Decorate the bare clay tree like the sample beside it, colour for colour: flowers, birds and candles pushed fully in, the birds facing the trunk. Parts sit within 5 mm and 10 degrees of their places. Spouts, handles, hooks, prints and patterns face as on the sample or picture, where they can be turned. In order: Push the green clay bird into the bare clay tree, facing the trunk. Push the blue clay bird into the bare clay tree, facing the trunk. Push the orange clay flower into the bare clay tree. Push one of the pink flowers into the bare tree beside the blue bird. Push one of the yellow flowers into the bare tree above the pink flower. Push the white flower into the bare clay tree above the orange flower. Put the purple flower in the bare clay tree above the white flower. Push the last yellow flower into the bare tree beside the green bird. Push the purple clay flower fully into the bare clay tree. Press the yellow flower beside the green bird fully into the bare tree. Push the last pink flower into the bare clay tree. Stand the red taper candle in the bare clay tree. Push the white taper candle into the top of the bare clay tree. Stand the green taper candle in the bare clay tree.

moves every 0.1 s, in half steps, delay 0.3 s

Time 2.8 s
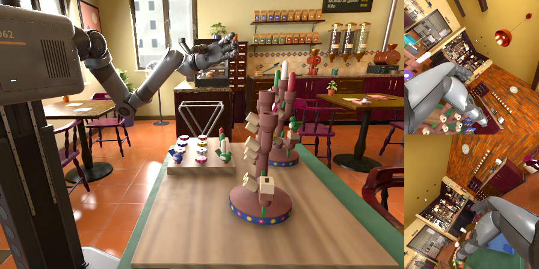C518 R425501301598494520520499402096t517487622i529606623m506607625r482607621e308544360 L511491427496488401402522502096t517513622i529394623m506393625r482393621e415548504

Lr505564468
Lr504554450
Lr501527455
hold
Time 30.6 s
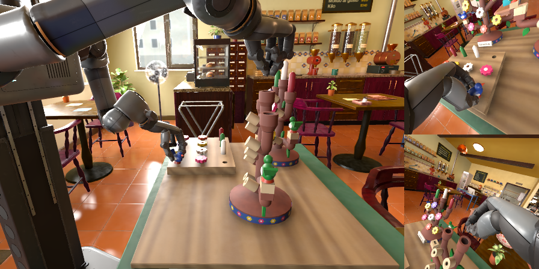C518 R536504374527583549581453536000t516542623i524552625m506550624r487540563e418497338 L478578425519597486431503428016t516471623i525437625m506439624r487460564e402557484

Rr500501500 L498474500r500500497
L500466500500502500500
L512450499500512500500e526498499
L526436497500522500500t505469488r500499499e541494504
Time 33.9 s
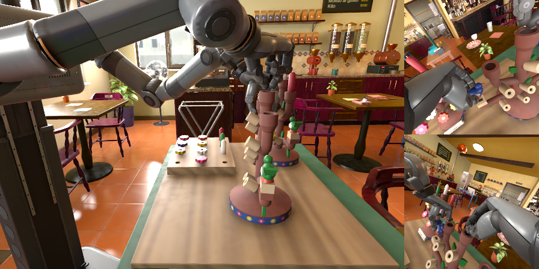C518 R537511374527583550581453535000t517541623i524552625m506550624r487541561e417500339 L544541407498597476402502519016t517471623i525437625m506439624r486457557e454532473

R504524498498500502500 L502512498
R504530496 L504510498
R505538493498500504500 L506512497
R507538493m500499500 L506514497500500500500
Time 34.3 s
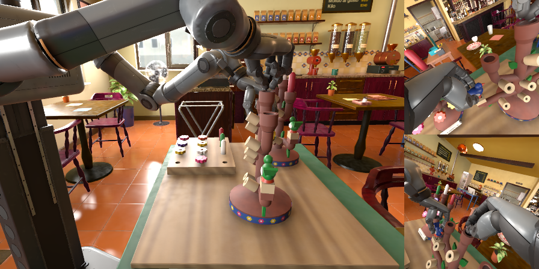C518 R537512374527583550581453535000t517541623i524552625m506550624r487541561e418500339 L544544408500596473402505519016t517471623i525437625m506439624r486457557e451535475

R508538495
L508512497
Rt500502499
Li498520492m500514494
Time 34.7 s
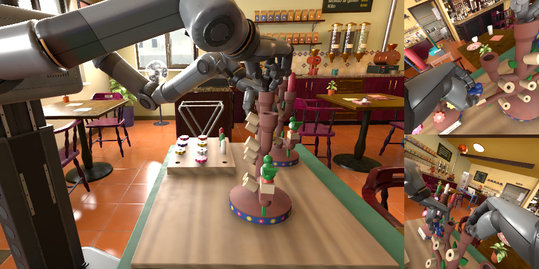C518 R536513374527583549580452536000t517541623i524552625m506552623r487541561e418499341 L543545408501596472402506519016t517471623i525437625m506439624r486457557e451535474

R507540493 L508518497
L510526497502500504500
R509542493 L510532495503500506500
L510532495
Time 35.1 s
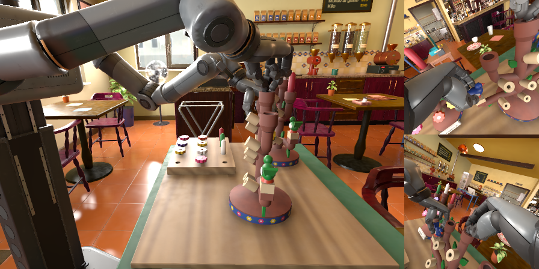C518 R537513374527583549580452536000t516541623i524552625m506552623r487541561e418500341 L543545408501596472402507519016t517471623i525437625m506440624r486457557e451535474

R507542493499500508500 L510532495500500504500
L510534497503500506500
R509540493 L510536497503500506500
Rt501503500 L510534497
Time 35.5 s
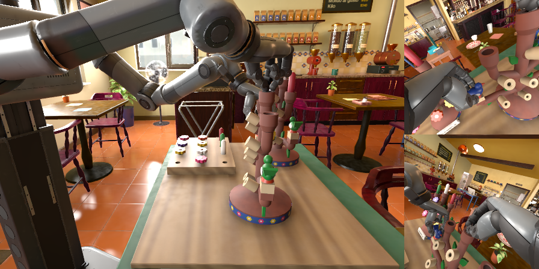C518 R537513374528583549580452536000t516541622i524552625m506552622r487541561e419500341 L544548408500596473402505519016t517471623i525437625m506440624r486457557e451535474

L508524497
L508516497500500502500
L508514497t504468487i498519493m500514493
L506512497
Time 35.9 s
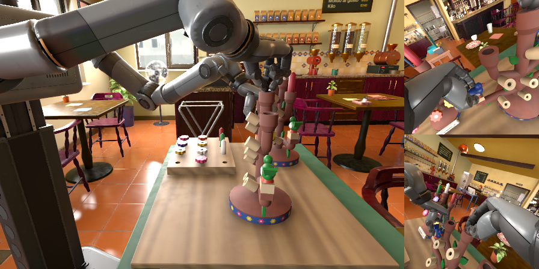C518 R536513374527583548580452536000t516541622i524552625m506554623r487541561e419499341 L544548408499596472402505519016t517471623i525437625m506440624r486457557e451535473

hold
hold
R507530493501500506500 L506508497500500500500t503476492i499515495m500511495
R505520493500500504500i500497499 L504504498t501492498i500505499m500504499
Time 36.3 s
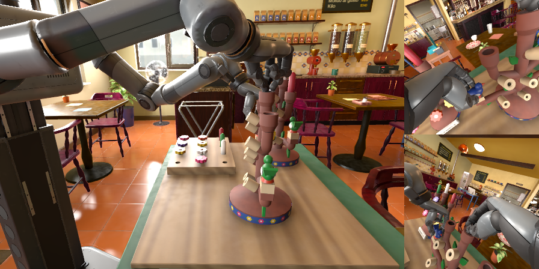C518 R537513374527583549580453536000t516541623i524552625m506552622r487541561e419499341 L544548408499596472402505519016t516471623i525437625m506440624r486457557e451535474

R504504496502500502500t501503499 L502502498t500501500i500499500m500499500
R500492496 L500500500t500501500i500499500m500499500
R500490498 Lt500501500i500498500m500498500
Lt500501500i500498500m500498500
L498500500t500505500i501493500m500493500r500501501
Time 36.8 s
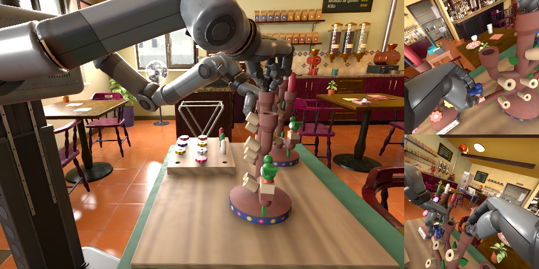C518 R537512374527583549580453536000t516541623i524552625m506551623r487541561e418500340 L544548408499596472402505519018t516472623i525436626m506439625r486457557e451536474

Lt501507500i501493499m500491499r500501505
R500500500 L500502500t501504500i500495499m500493500
Lt500501500i500499499r500501505
L500498502t500501500i500498500m500497500r500501505
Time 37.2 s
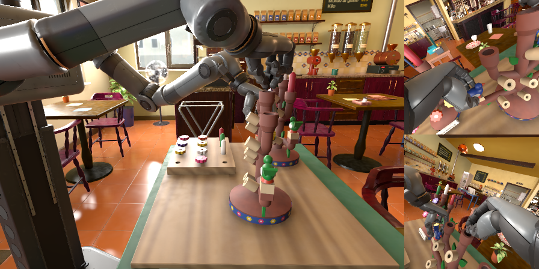C518 R537511374526583549581453536000t516541623i524552625m506551624r487541561e418500340 L544548408499596472402505519022t516474623i525434626m506437625r486457557e451536474

L501486506t500507500i501493500m500492500r500501505
L501472510t500512500i501487500m500487500
L499462514502504500500e514486515
Re498498496 L494456523504506500500
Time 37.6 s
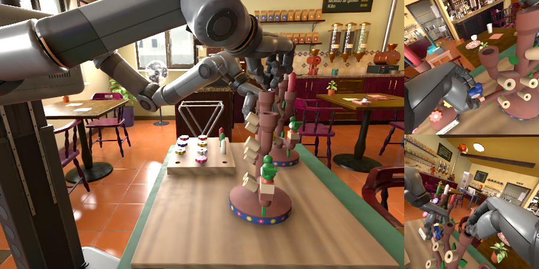C518 R537511374526583549581453536000t516541623i524552625m506551624r487541561e418499340 L544548408499596472402505519034t517479623i526428624m506429625r487459563e450536474

L485452544504512498500
L473456565506516497500
L460474583510518497500
L453496589510518497500
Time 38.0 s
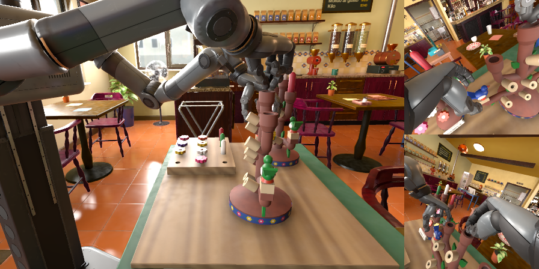C518 R537511374526583549581453536000t516541623i524552625m506551624r487541561e418499339 L543540411499596473402505521057t517490623i527416625m506416625r487460567e453533477

L451512590508518497500
L449522588510520497500
L449532586510520497500
L449538584510518499500
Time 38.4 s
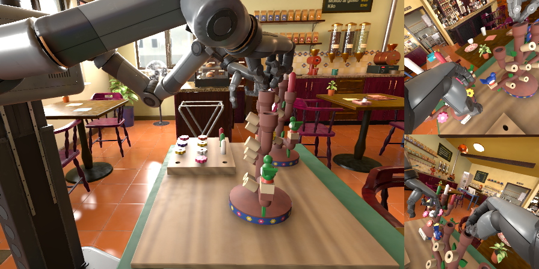C518 R537511374526583549581453536000t516541623i524552625m506551624r487541561e418499339 L537534425499598478406506532058t517491623i527416624m506416625r487460567e448535490

L450542582510518499500
L450544580510520497500
L450548578510520497500
L452552576510518497500
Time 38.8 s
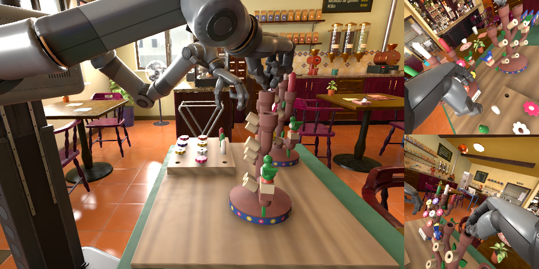C518 R537511374526583550581453536000t516541623i524552625m506551624r487541561e418499339 L524540447499599486412505547058t517491623i527416624m506416625r487460567e435538505

L453558573510518497500
L455562569508518499500
L460566561508518499500
L465566550508516497500e445502510
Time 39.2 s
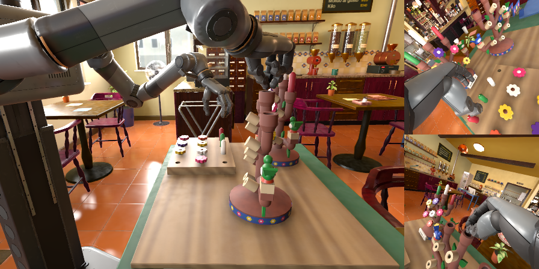C518 R537511374526583550581453536000t516541623i524552625m506551624r487541561e418499339 L513551464500600493420504560058t517491623i527416624m506416625r487460567e419540515

L477556533506512497500
L488540515506508499500
L496524504504504500500
L500510500
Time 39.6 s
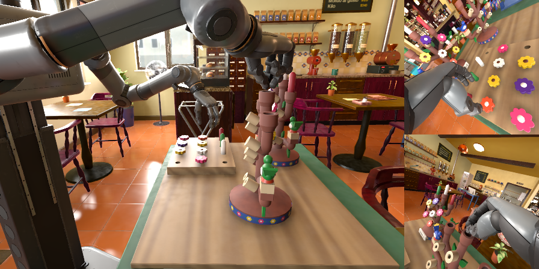C518 R537511374526583549581453536000t516541623i524552625m506551624r487541561e418499339 L504565478501600499429502571058t517491623i527416624m506416625r487460567e404540520

L500502500
hold
hold
hold
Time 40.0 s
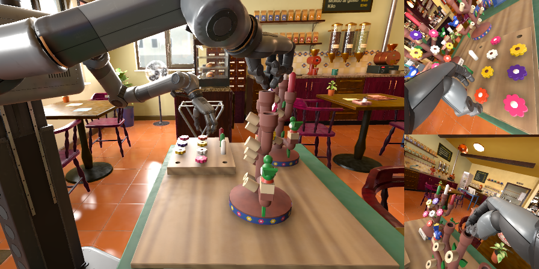C518 R537511374526583549581453536000t516541623i524552625m506551624r487541561e418499339 L502571480502600501432500573058t517491623i527416624m506416625r487460567e402540520

L500510498t500496500i500503500m500503500
L498520498t500494500i499505500m500505500
L498522500i499505500m500505500
L498522500498500500500t500495500i500505500m500505500
L500522498t500496500i500505500m500505500
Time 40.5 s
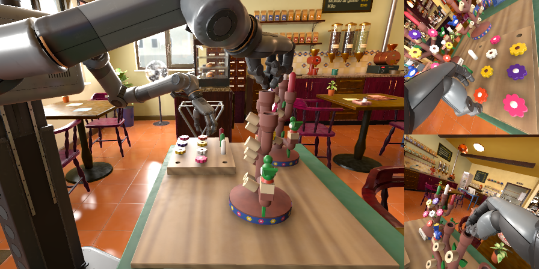C518 R537511374526583549581453536000t516541623i524552625m506551624r487541561e418499339 L502573480502600502432500573056t517489623i527417624m506417625r487460567e402540520

L500518498t500496500i500505500m500505500
L500510500t500497500i500505500m500505500
Lt500497500i500505500m500505500
Lt500497500i500505500m500505500
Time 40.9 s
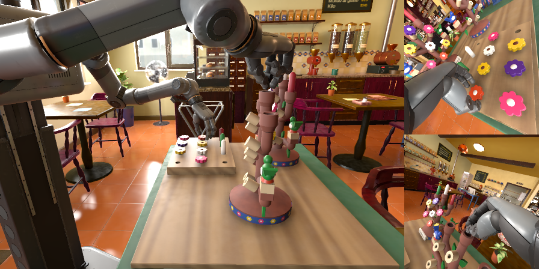C518 R537511374526583549581453536000t516541623i524552625m506551624r487541561e418499339 L502578480502600501432501573044t517483623i526423625m506423625r487460567e400541519

Lt500496500i500504500m500505500
Lt500501500i500499500m500505500
Li500499500m500505500
Lm500502500
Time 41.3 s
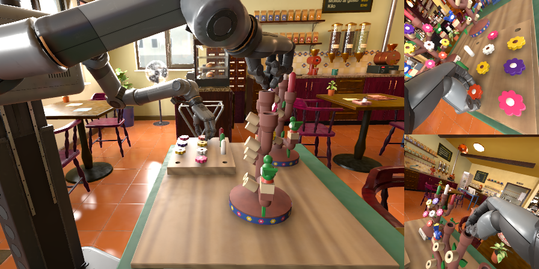C518 R537511374526583549581453536000t516541623i524552625m506551624r487541561e418499339 L502579480502600501432501573035t517481623i526428625m506429625r487460567e400541519

Lt501489498i500506499m500504498r500500499
Lt501482497i499509498m500505497r500500497
hold
Lt502482497i499510498m500506498r500500497
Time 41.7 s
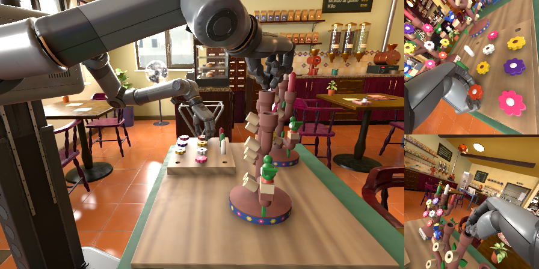C518 R537511374526583549581453536000t516541623i524552625m506551624r487541561e418499339 L502579480502600501432501573035t517482623i526428625m506434625r487460567e400541519

Lt502480495i499512497m500508497r500500497
L500498500t503478494i499513497m500509497
L500488500t503475493i499515496m500511496r500500497
L500478500r500500497
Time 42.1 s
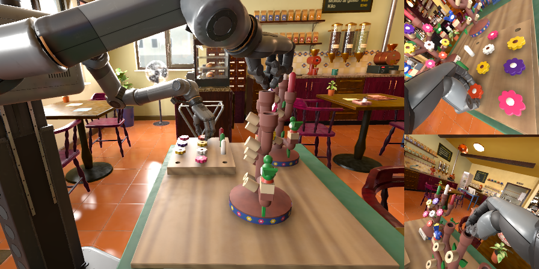C518 R537511374526583549581453536000t516541623i524552625m506551624r487541561e418499339 L502579480502600501432501573030t516478623i526429624m506435623r487460563e400541519

L500468498t503475493i499516496
L499460494500502498500t503474492r500499497
L500454478499504490500t503473492m500511496
L497452454500506482500t504472492i499516496
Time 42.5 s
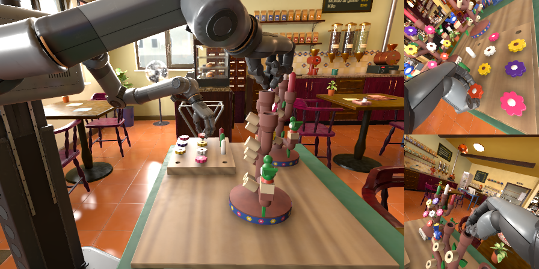C518 R537511374526583549581453536000t516541623i524552625m506551624r487541561e418499339 L502575480502600501432501573029t516478623i526429624m506436623r487459560e401541520

L496458426499508476500i499517496r500499499
L496464406499510472500t504471491m500512496
L497472396499510470500i499518495m500512495r500499499
L499480394499510470500t504470490e502530460
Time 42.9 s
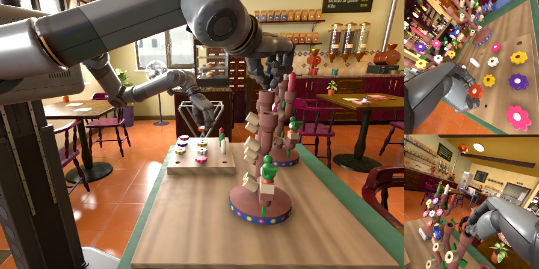C518 R537511374526583549581453536000t516541623i524552625m506551624r487541561e418499339 L502567475509600501434506575029t516477623i526429624m506436624r487459557e401540520

L501486393499512470500e503530453
L501488393499512470500t504469490i498519495m500513495e505528451
L501492393499510470500t504468489
L503496393499510470500
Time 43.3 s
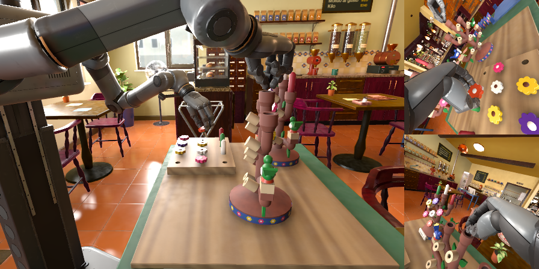C518 R537511374526583549581453536000t516541623i524552625m506551624r487541561e418499339 L503560450534594499445521581028t516477623i526429625m506436624r486457556e401545513

L505496395499512470500
L505500395499512470500
L507502395499510470500
L509504394499510470500
